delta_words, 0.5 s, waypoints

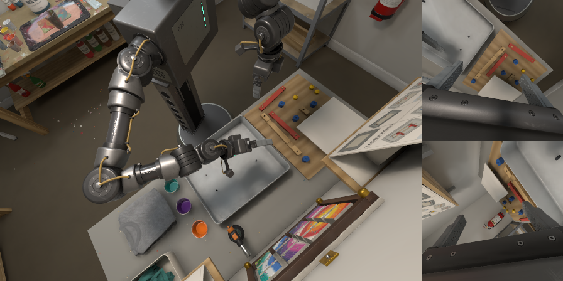R 82 681 247, 84 48 25, -53 84 15, 110. L 108 559 436, 0 100 0, 48 0 88, 110. Base. Camera 915, -13 92 37, 99 14 0

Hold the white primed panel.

R right 48 up 27 away 52 tipnear 20 ccw 15 tipright 11 L right 0 B500500500
